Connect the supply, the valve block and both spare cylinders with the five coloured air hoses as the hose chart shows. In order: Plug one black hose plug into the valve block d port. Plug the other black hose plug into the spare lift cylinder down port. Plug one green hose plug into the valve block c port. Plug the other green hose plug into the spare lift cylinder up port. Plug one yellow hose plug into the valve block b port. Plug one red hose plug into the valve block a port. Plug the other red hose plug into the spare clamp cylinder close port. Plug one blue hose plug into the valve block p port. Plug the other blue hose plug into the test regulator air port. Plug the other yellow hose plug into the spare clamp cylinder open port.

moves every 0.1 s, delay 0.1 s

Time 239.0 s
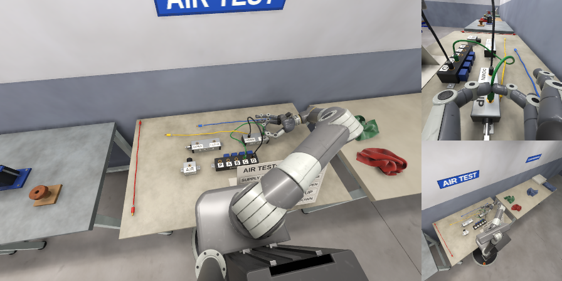C557 R580687391408536487486500599000t500487659i530595676m500511661r470595676e606602332

R501498499
R497494499
R491492499t500511493m500483489r500499501
R491496498t500509495i500502499m500486492r500501500
R495499499t500506496i500506497m500490494r500505498
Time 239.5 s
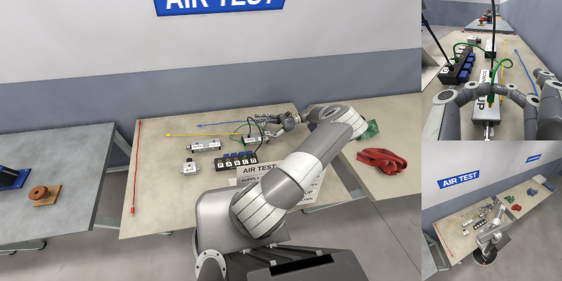C557 R577685390408538487486500599000t500488658i530595676m500511661r470595676e606597330

Rt500504498i500510495m500494497r500509495
Ri500513493r500513493
Ri500512493r500513493
Ri500509494r500510494
Ri500506496r500506496
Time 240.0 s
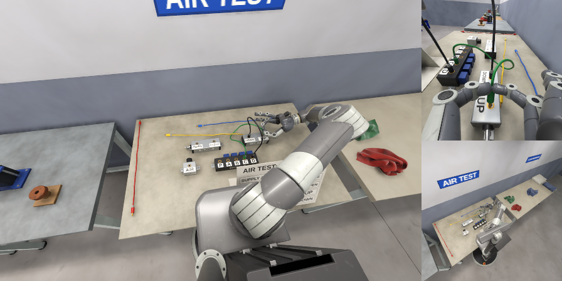C557 R577685390408538487486500599000t500488658i530610668m500511661r470611668e605597330

Ri500504497r500504497
R497501500
R492502500t500505497i500501500m500492495r500500499
R489502499i500499501m500491495r500498501
R491501499
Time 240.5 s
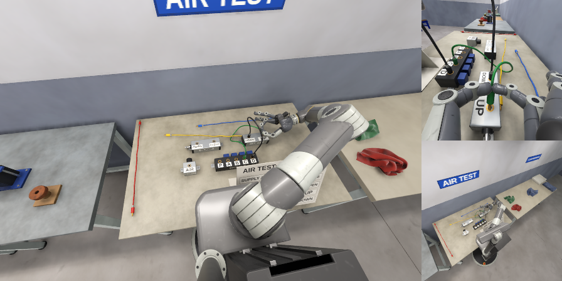C557 R574686390408537487485500599000t500488658i530614665m500511661r470613666e605596331

R495501500t500506496i500496502m500490494r500498502
Rt500507496i500497502m500489494r500497502
hold
Ri500497502m500487493r500497502
Rt500508495i500497502m500487492r500497502
hold
Rt500509495i500497502m500485491r500497502
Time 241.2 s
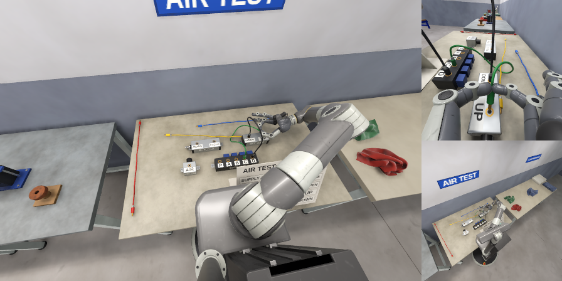C557 R573686390408538487486500599000t500488658i530608669m500511661r470608669e604596331

R499501500t500509494i500497502r500497502
R497506500t500510494i500496502m500484490r500496502
R497509500499499500500
R499508500t500511493i500496502m500482489r500497502
R500506500500500500500m500482488r500497502
R501504499i500497502m500481488r500497502
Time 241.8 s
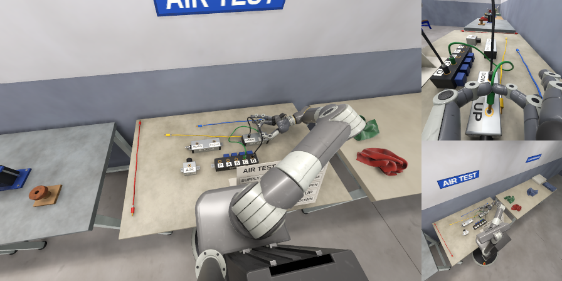C557 R572689390408537486485500599000t500488658i530603672m500511661r470603672e604599332

R502503500t500512492i500497502m500480487r500496502
R502502501
R502502500t500513492i500496502m500479486r500497501
R503501500r500497501
R505501501t500513491i500496502m500478485r500497501
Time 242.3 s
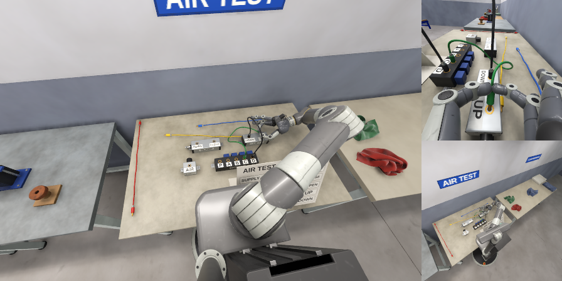C557 R573690390408537486485500599000t500488658i530599675m500511661r470598675e605599332

R508500501
R510500500r500498501
R512501501
R513502501
R513504501
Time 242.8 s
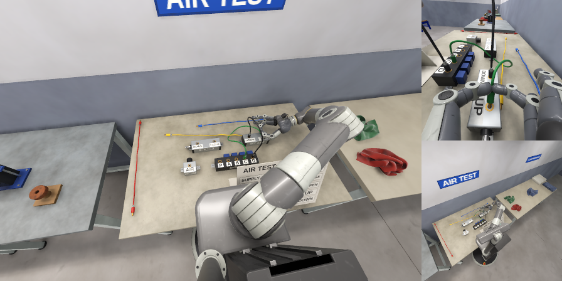C557 R576689391408537486485500599000t500488659i530596676m500511661r470595676e605601332

R514505500
R516506500
R514506500
R510506500
hold
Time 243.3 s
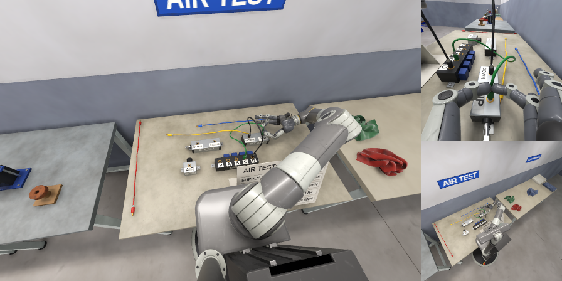C557 R580689391408537486485500599001t500487660i530596676m500511661r470595676e606604332

hold
hold
hold
hold
R501503499
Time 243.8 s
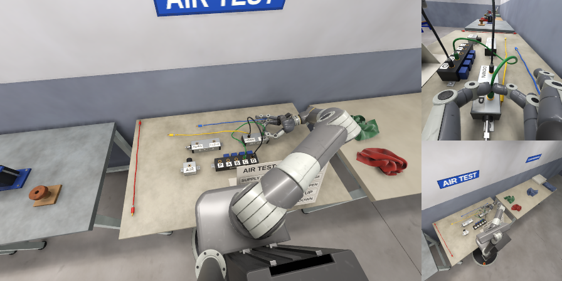C557 R580689391408537486485500599001t500487660i530596676m500511661r470595676e606604332

R500503499t500518488i500499500m500474482
R501504499t500518487m500473480
R502506500
R503507500
R503509500
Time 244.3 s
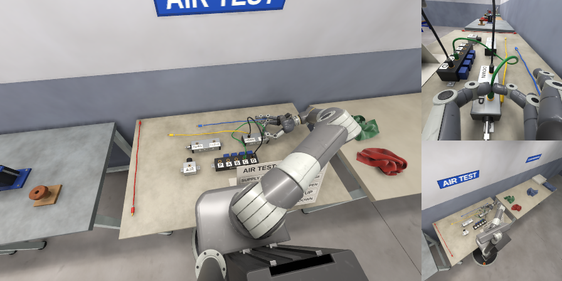C557 R580689391408537486485500599001t500487660i530594676m500511661r470595676e606604332

R503510500
R503511499
R502512499
R502510500
R501511500
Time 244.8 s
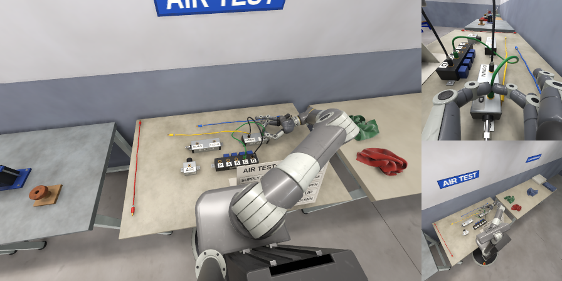C557 R580690391408536486485500599001t500487659i530594676m500511661r470595676e606605333

R501512500
hold
hold
R502507500
R502502500
R501499500
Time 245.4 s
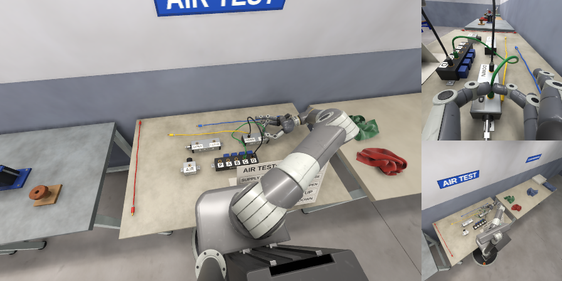C557 R580690391408537486485500599001t500487659i530594676m500511661r470595676e606605332

R501497500
hold
hold
Rt500516489i500503499m500476483r500503499
R502498500t500504495i500514493m500490491r500513493
Rt500492498i500521487m500507497r500521488
